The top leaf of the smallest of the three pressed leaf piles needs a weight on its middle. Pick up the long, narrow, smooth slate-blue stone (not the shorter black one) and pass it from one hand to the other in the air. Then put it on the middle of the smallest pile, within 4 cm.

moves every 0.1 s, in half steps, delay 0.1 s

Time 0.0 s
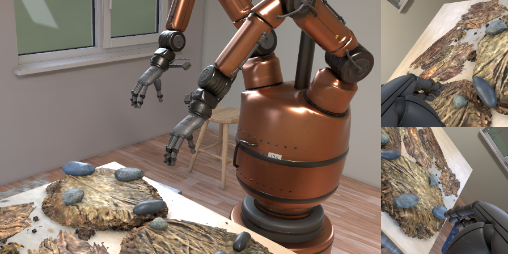C520 R474616614500600500432500427081t513490603i518589604m503590605r489590602e516504662 L501628536500600501569499573080t513510603i518411604m503411605r489410602e569524564

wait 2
Li501500500r500509501
Lm501500500r500536496
Li502500500m502500500r502554473
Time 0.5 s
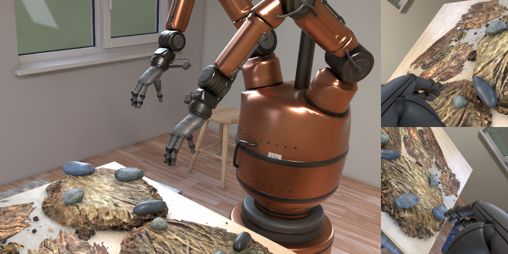C520 R474616614500600500432500427081t513490603i518589604m503590605r489590602e516504662 L501628536500600501569499573080t513510603i518411604m503411605r489415603e569524564

Lr502545457
Lr502523461
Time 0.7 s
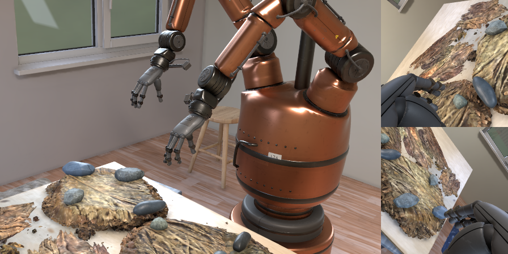C520 R474616614500600500432500427081t513490603i518589604m503590605r489590602e516504662 L501628536500600501569499573080t513510603i519411604m505411605r490456589e569524564

hold
Lr500501493
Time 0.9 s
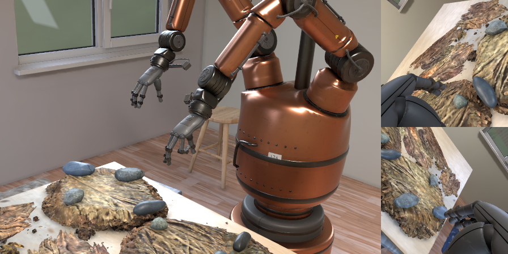C520 R474616614500600500432500427081t513490603i518589604m503590605r489590602e516504662 L501628536500600501569499573080t513510603i520411604m505411605r491467562e569524564

Lr500499496
Lr500499497
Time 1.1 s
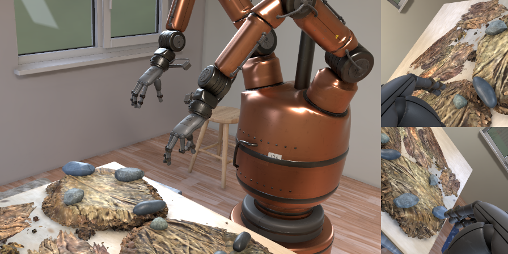C520 R474616614500600500432500427081t513490603i518589604m503590605r489590602e516504662 L501628536500600501569499573080t513511603i520411604m505411605r491467559e569524564

Ri501500500r500491501
Rm501500500r500464495
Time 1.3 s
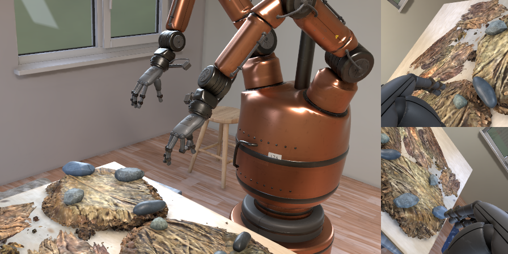C520 R474616614500600500432500427081t513490603i518589604m503590605r489590602e516504662 L501628536500600501569499573080t513511603i520411604m505411605r491466556e569524564

Ri502500500m502500500r502446473
Rr502455456
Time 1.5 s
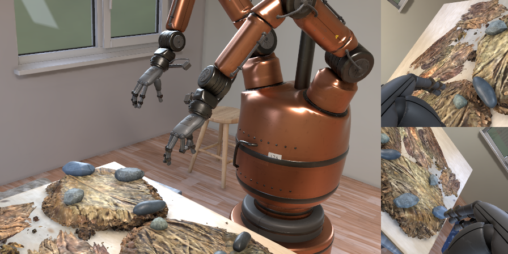C520 R474616614500600500432500427081t513490603i519589604m504590605r489567602e516504662 L501628536500600501569499573080t513511603i520411604m505411605r491466556e569524564

Rr502478459
Rr501496477
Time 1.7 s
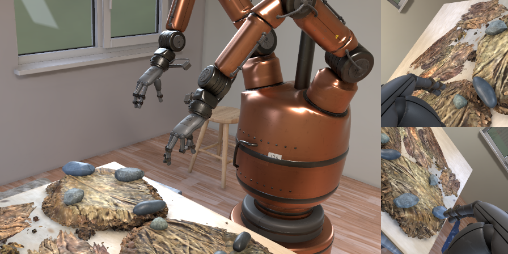C520 R474616614500600500432500427081t513490603i520589604m505590605r491534570e516504662 L501628536500600501569499573080t513511603i520411604m505411605r491466556e569524564

hold
Rt500501500i500499500m500499500r500500497 Lt500499500i500501500m500501500
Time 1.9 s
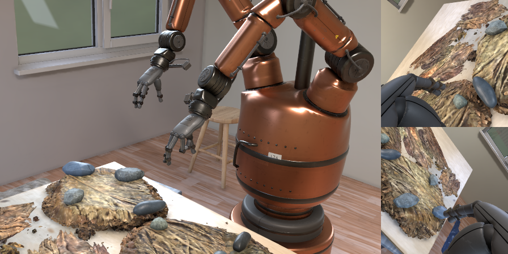C520 R474616614500600500432500427081t513489603i520589604m505590605r492533557e516504662 L501628536500600501569499573080t513511603i520411604m505411605r491466556e569524564

R497500495500498500500t500512501i500487501m500488500 L497502499498504501500t500488501i500513501m500512500
R492500484500496500500 L490504498497510499500
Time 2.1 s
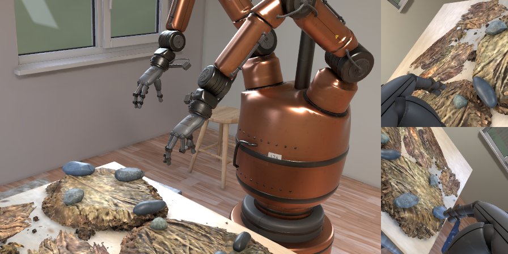C520 R474616614500600500432500427081t513490603i520588605m505589605r492533556e516504662 L501628536500600501569499572080t513510603i520412605m505411605r491466556e569524564

R487500471500492500500t500507501i500494501m500489500 L483508497496518500500t500493501i500506501m500511500
R482500460500488500500t500505500i500497500 L480510496494526501500t500495500i500503500
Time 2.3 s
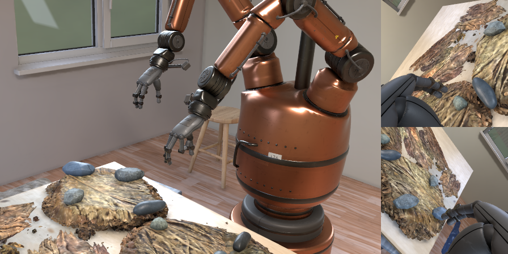C520 R473617612500600500433500426066t513500604i520577605m505579605r491533555e515505661 L500628535501600499573500569066t513500604i520423605m505421605r491466556e568526564

R479500455499486498500t500506501i500497500m500498500 L478510495492530502500t500494501i500503500m500502500r500500499
R479500450499482498500t500516500i500491500m500495500r500501498 L478510495492532502500t500484500i500508500m500505500r500500498
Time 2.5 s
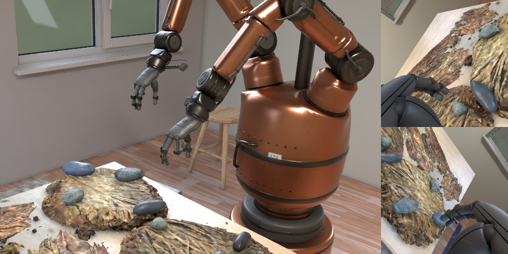C520 R470617607500600500437500422063t513501605i520577606m505576605r491533555e512507660 L497630535500600497579502561063t513499605i520423606m505424605r491466556e568527562

R480502452500478500500t500505500i500499500m500497500r500501500 L480510496492534502500t500495500i500501500m500503500r500500499
R481502454500478500500t500497500i500502500m500501500r500500501 L482510495491534500500t500503500i500498500m500499500
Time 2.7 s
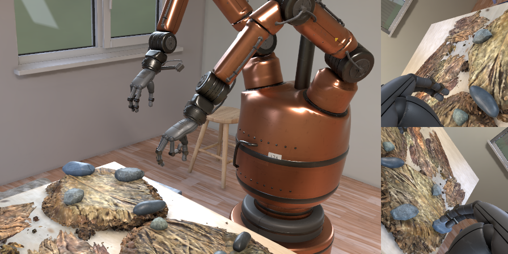C520 R468617602501600500443500418052t513509605i520572606m505574605r491534554e509510660 L495631534499600494586504550052t513491605i520427606m505426605r491466555e568530559

R482502456499480498500m500502500 L482510495491534500500m500498500r500500501
R481502458499480498500t500494500 L483510497492534502500t500506500m500498500
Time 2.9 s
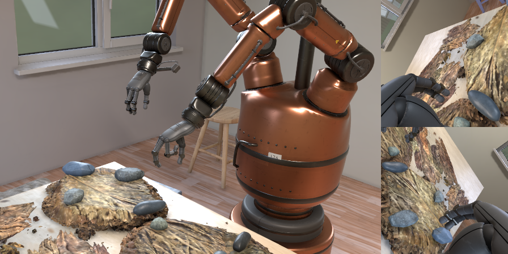C520 R466617597501600500450501414055t513507605i520575606m505575605r491534555e505514661 L493632533498600490592506539055t513493605i520425606m505425605r491466555e569532556

R482502460500480500500 L485510496492534502500
R484502461500478500500 L485510496492534502500
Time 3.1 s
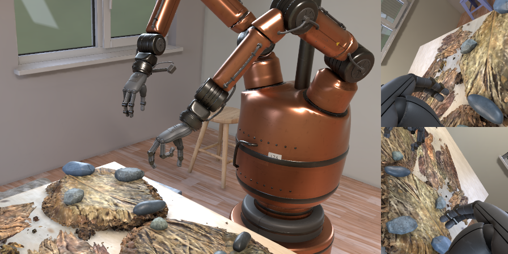C520 R464618592502600500456501410059t513504605i520576606m505575605r491534556e501518662 L491633533496599488596507526059t513497605i520424606m505425605r491466555e570535553

R486502460499478498500 L485510496492536502500
R484502461499480498500 L486510498491536500500
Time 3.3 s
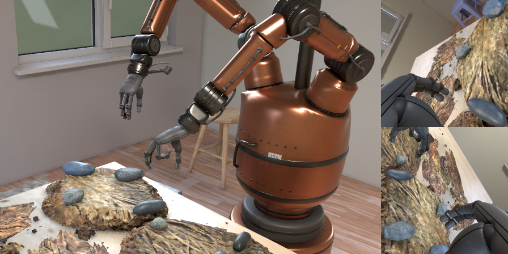C520 R462618588502600500464501407060t513503605i520576606m505575605r491533556e497524664 L489634533494599485599508513060t513497605i520424606m505425605r491466556e571538549

R484502461499480498500 L488510497489534501500
R485502463499480498500 L488510497490534502500
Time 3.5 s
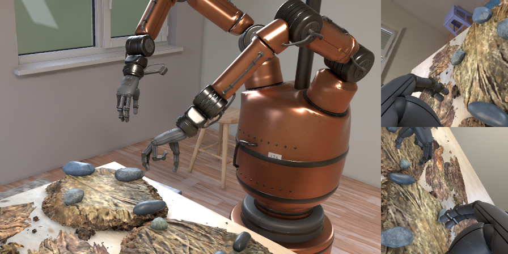C520 R460618584503600501471501404060t513503605i520576606m505575605r491533556e493529663 L488635532492598482600508499060t513497605i520424606m505425605r491466556e572540547

R485502463498480501500 L488512497492534502500
R486502460498478501500 L488510497492534502500
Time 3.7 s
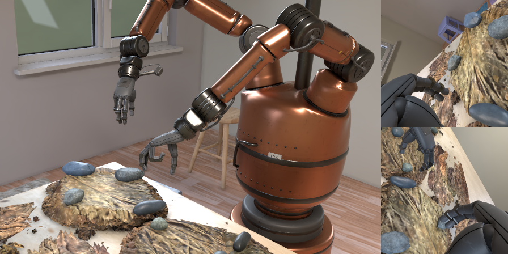C520 R458618580503600500478501402060t513503605i520576606m505575605r491533556e491534662 L486637532488597480599509486060t513497605i520424606m505425605r491466556e573544544

R488504459499478498500 L488512497491534500500
R488506459499480498500 L488512497491534500500
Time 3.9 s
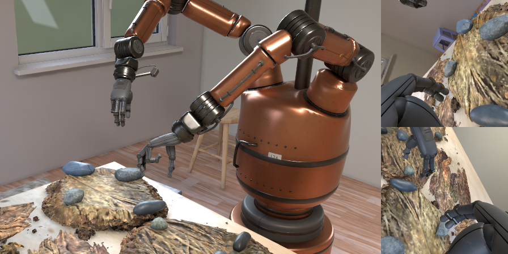C520 R457619575503600500487501401060t513503605i520576606m505575605r491533556e488539660 L485638531485597479596509473060t513497605i520424606m505425605r491466556e573548543

R487504458500480500500 L488514497492534502500
R486504456500480500500 L488514497492534502500
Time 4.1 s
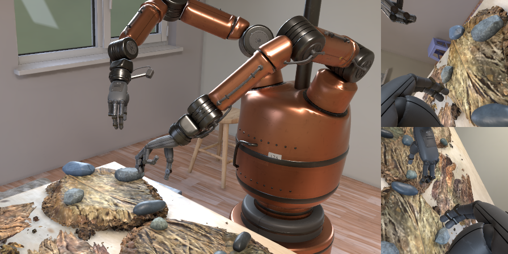C520 R455620571504600500494501400060t513503605i520576606m505575605r491533556e486544657 L483639531483596478592507460060t513497605i520424606m505425605r491466556e573552541

R486506451499480498500 L489516496491534500500
R485510449499480498500 L488516497491536500500
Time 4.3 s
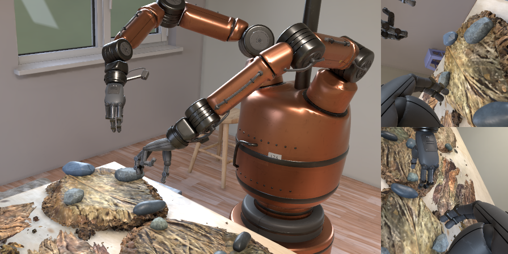C520 R454620566504600501502501400060t513503605i520576606m505575605r491533556e485550651 L482641531479595477586506449060t513497605i520424606m505425605r491466556e572556541

R489514448499480498500 L489518496492534502500
R493516446500480500500 L489522496492534502500
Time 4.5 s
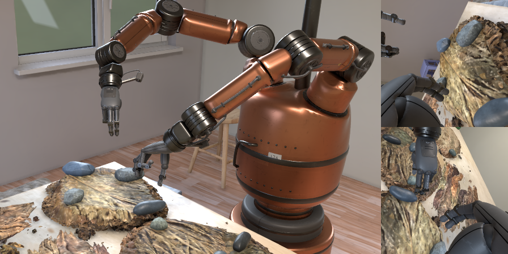C520 R452622560505600501509500400060t513503605i520576606m505575605r491533556e485556645 L480643530476594477578504437060t513497605i520424606m505425605r491466556e571561541

R500518452498484501500 L492524497491532500500
R507522464498490501500 L495522498493528499500
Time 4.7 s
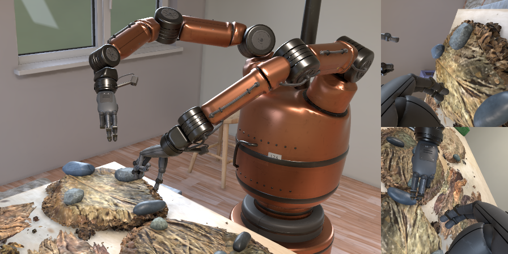C520 R452624554505600501517500401060t513503605i520576606m505575605r491533556e486561637 L479646530473593477569503428060t513497605i520424606m505425605r491466556e569567542

R512522479500496500500 L496518502496522500500
R516516491 L498516501496516502500
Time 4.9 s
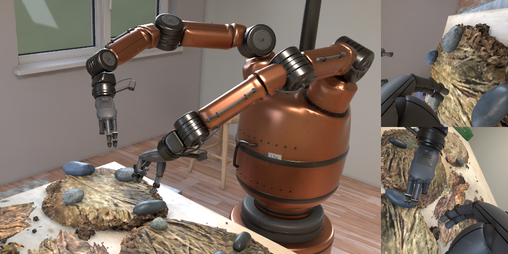C520 R453627551505600501520500402060t513503605i520576606m505575605r491533556e486563635 L478648529471593478562501421060t513497605i520424606m505425605r491466556e568571543

R512510497 L500510500496508502500
hold
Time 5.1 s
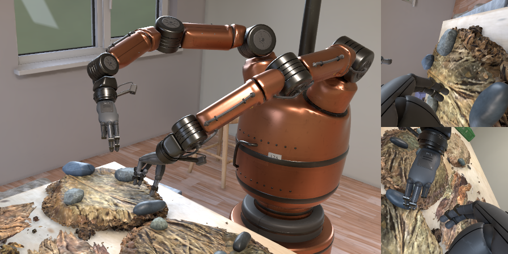C520 R455628550505600501520500402060t513503605i520576606m505575605r491533556e486563635 L478650530469593478558500418060t513497605i520424606m505425605r491466556e568573543

L500498500500500500500
L500498500
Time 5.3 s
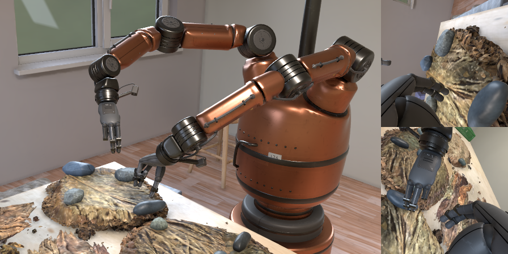C520 R455628550505600501520500402060t513503605i520576606m505575605r491533556e486564635 L478650530469592478557500418060t513497605i520424606m505425605r491466556e568573543

hold
hold
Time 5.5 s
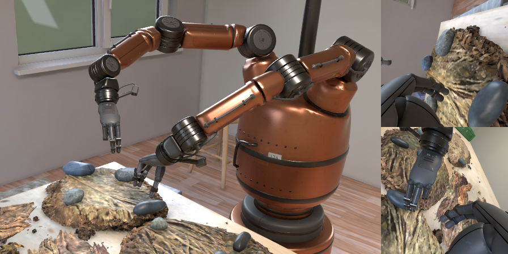C520 R455628550505600501520500402060t513503605i520576606m505575605r491533556e486564635 L478650530469592478557500418060t513497605i520424606m505425605r491466556e567573543

hold
L500498500
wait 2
L501500502t500501500m500501500
L507508501t500498500i500501500m500502500
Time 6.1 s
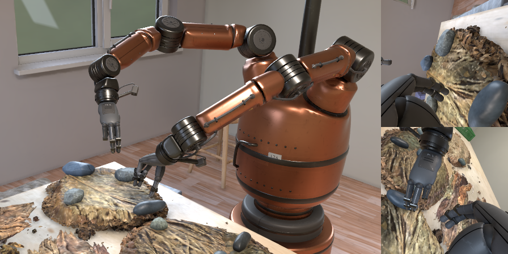C520 R455628550505600501520500402060t513503605i520576606m505575605r491533556e486563635 L478650529469592478557500418060t513497605i520424606m505425605r491466556e567573543

L514518502t501485500i500507500m500508499r500500498
L519532502t500496500i500502500m500503500r501500500
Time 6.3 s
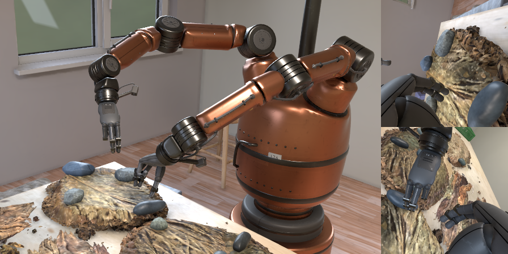C520 R455628550505600501520500402060t513503605i520576606m505575605r491533556e486563635 L479651530469592478557500418059t513497605i520424606m505426605r491466556e568573542

L519542502t501483499i500509500m500509499r500500498
L515544504t500506499i500498499m500496500r500500501
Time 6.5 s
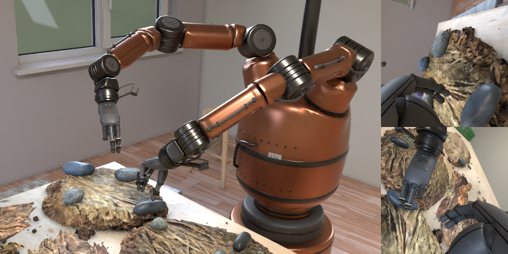C520 R455628550505600501520500402060t513503605i520576606m505575605r491533556e486563635 L481655530469592478557500418048t513489605i520428606m505430605r492466555e569575542

L513540505
L509532505i500495500
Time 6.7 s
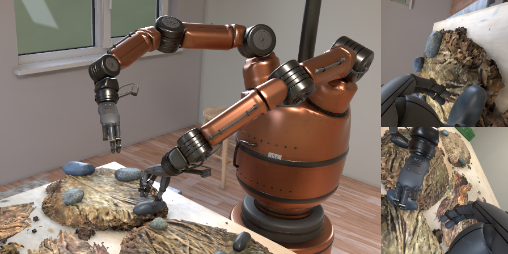C520 R455628550505600501520500402060t513503605i520576606m505575605r491533556e486563635 L482660530469593478557500418044t513487605i520430605m505430605r491466555e570578541

L506524504
hold
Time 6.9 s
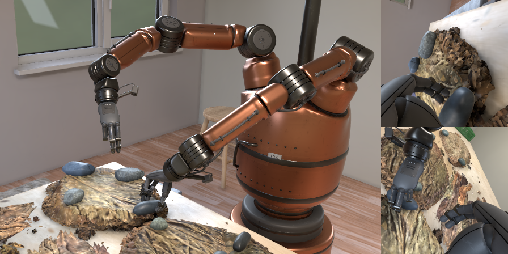C520 R455628550505600501520500402060t513503605i520576606m505575605r491533556e486563635 L483663531469593478557500418055t513494604i520426605m505426605r491466555e570580542

hold
L500502500t500494500i500505500m500505500
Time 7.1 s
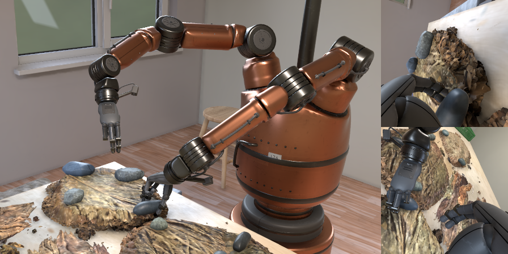C520 R455628550505600501520500402060t513503605i520576606m505575605r491533556e486563635 L483664531469592478557500418056t513495604i520426605m505426605r491466555e570580541

hold
Lt500494500
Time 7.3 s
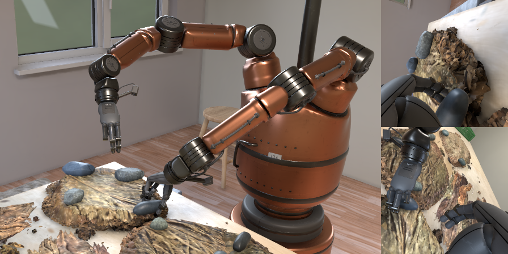C520 R455628550505600501520500402060t513503605i520576606m505575605r491533556e486563635 L483664531469592478557500418050t513491604i520427605m505429605r491466555e570580542

Lt500495500i500505500m500505500
Lm500505500
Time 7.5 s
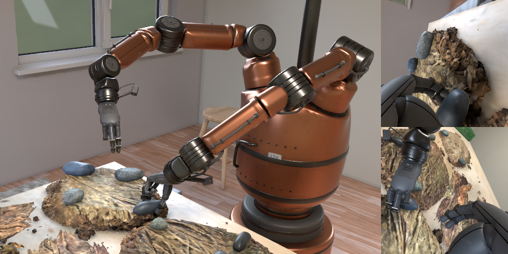C520 R455628550505600501520500402060t513503605i520576606m505575605r491533556e486563635 L483664531469592479557500418046t513489604i519428605m505431605r491466555e570580542

Lt500496500i500505500
Lt499497500i501505500m500504500
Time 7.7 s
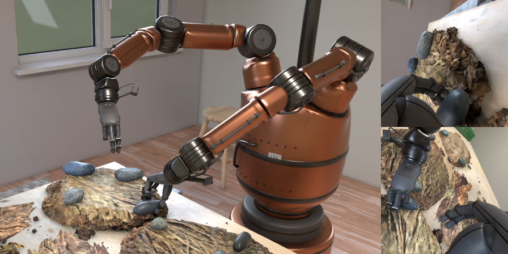C520 R455628550505600501520500402060t513503605i520576606m505575605r491533556e486563635 L483664531469592479557500418042t513486604i519430605m505434605r491466555e570580542

Lt499500500m500499500
Lt500502500i501505500m500499500
Lt500496500i500502500m500502500
Lt501485497i500507499m500508498r500500498
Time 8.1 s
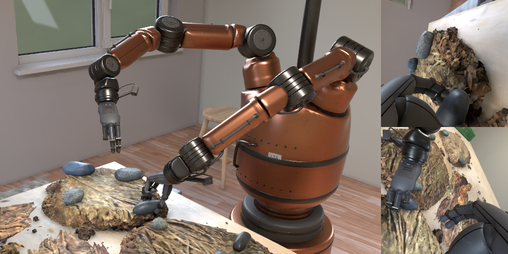C520 R455628550505600501520500402060t513503605i520576606m505575605r491533556e486563635 L483664531469592479557501418042t513487604i520431605m505434605r491466555e570580542

Lt502474494i499512499m500513497
Lt502472492i499515498m500515496r500500497
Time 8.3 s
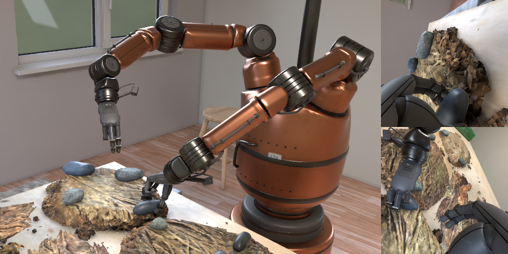C520 R455628550505600501520500402060t513503605i520576606m505575605r491533556e486563635 L483664531469592478557500418035t513483604i520435605m505434605r491466554e570580542

Lt502473491i499512498m500517495
Li499512498r500500498
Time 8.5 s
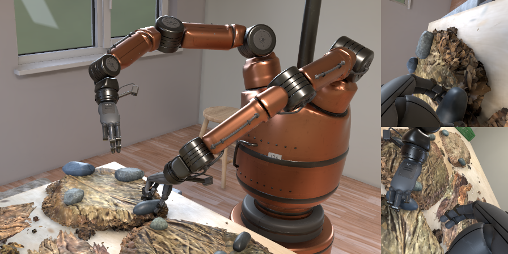C520 R455628550505600501520500402060t513503605i520576606m505575605r491533556e486563635 L483664531469592478557500418034t514481604i520436605m505434605r491466552e570580542

Lr500500498
Lr500500498
L502500499e494492505
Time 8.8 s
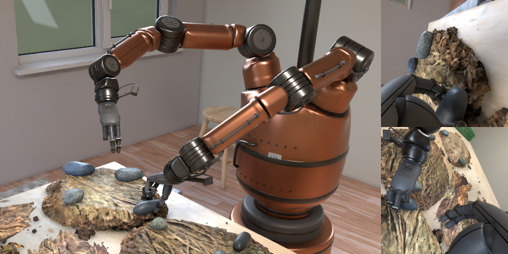C520 R455628550505600501520500402060t513503605i520576606m505575605r491533556e486563635 L483664531469592478557500418034t514481604i520435605m506434605r491466551e570580541

L501490502r500500498e495482503
L499478503e501476497
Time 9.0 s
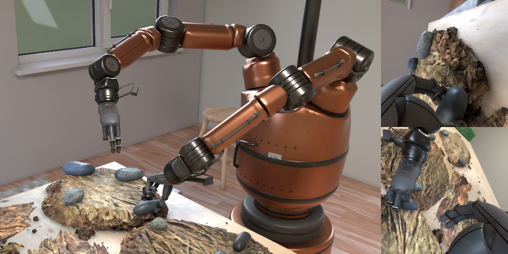C520 R455628550505600501520500402060t513503605i520576606m505575605r491533556e486563635 L483663531469593478557500418034t514481604i520436605m506434605r492466550e570579542

L498460505498504501500t500481495i499508499m499513497r500499498
L494444511499510503500t501479494i499509498m499514496r500499498
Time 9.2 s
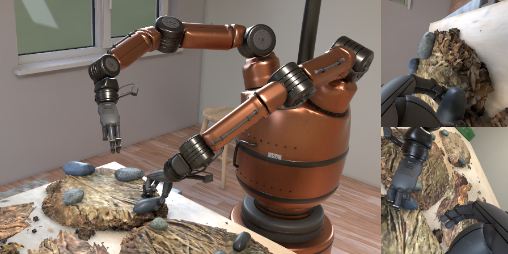C520 R455629550505600501520500402060t513503605i520576606m505575605r491533556e486563635 L483660531468592478556500417034t514481604i520435605m506434605r491466549e570576541

L489432525498520505500t501477493i499511498m499516496
L485430538497530508500t501474491i499512498m500517495r500499499
